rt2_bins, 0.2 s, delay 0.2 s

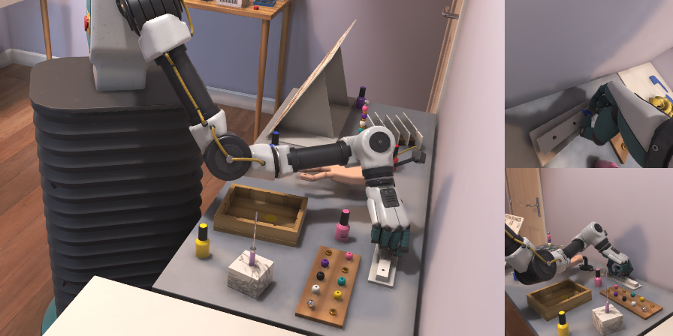R 471 -507 19, 0 -2 -100, -1 -100 2, 10, tips 17 29 106, 17 65 108, 6 44 74, -10 40 66, -21 39 60. Camera -132 -1349 761, 28 82 -50, 96 -28 7

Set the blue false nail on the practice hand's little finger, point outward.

0 128 128 128 128 128 128 228 128 128 128 128 128 128 128 128 128 128 128 128 128 128 128
